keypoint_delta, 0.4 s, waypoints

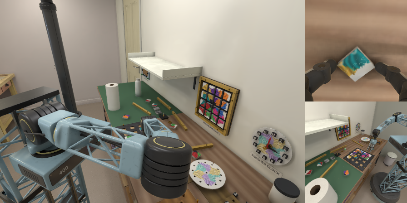R -14 739 723, 0 100 1, -39 -1 92, 73, tips 0 -49 176, 30 124 158, 0 47 178, -30 124 158. Base. Camera 1734, 0 42 91, 100 -1 0

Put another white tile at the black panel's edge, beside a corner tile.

R499472506493500515505500484t500507500i500487510m500491499r500486511 B500500500
